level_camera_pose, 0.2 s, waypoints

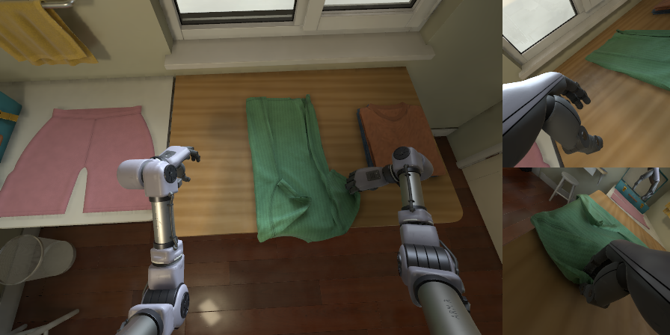R 408 833 228, 0 100 -1, -100 0 -5, 1, tips 16 45 121, 22 59 124, 5 61 124, -12 59 122, -31 60 110. L -203 699 268, 16 99 -5, -26 0 -96, 59, tips 15 -10 124, 24 -84 126, 5 -84 125, -14 -84 122, -36 -84 110. Base. Camera 847, 0 93 36, 100 0 0
R602708307500600499400500495001t500500500i500500500m500500500r500500500l500500500 L449675317516599495474500404059t500500500i500500500m500500500r500500500l500500500 B500500500

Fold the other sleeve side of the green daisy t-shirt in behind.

R602709307500600499400500495000t503523488i499484494m500492497r500498500l500497500
